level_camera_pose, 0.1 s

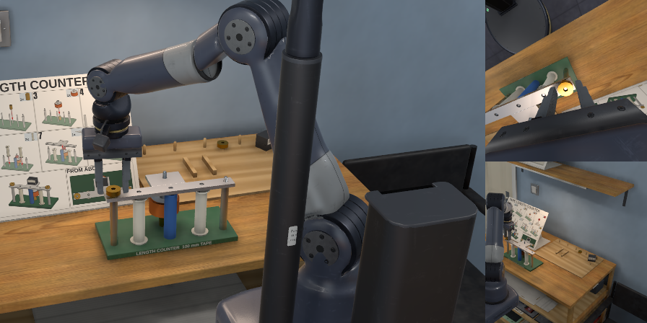R -208 795 1394, 0 100 0, -98 0 -21, 38. Base. Camera 1805, 3 46 89, 100 -6 0
R448699599500600500402500479038 B500500500

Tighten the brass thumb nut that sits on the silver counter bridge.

R448699599501600500402501479000
